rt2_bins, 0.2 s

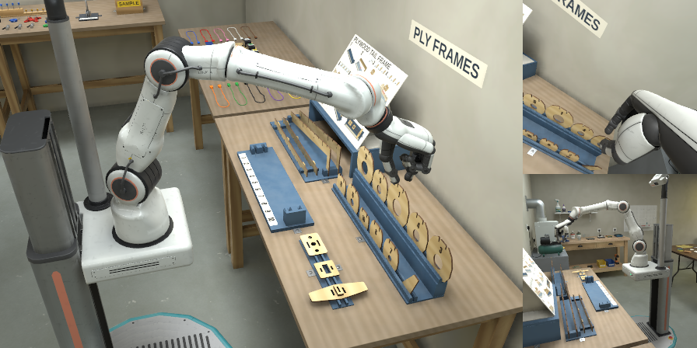R 704 -244 334, 9 0 -100, 100 -5 9, 3, tips 21 49 177, 23 84 178, 9 62 105, -14 57 94, -30 56 84. Base. Camera 101 -1164 1051, 21 80 -56, 97 -26 0

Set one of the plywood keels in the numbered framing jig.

0 148 161 123 128 127 128 250 128 128 128 128 128 128 128 128 128 128 128 128 128 128 128 128 128 128
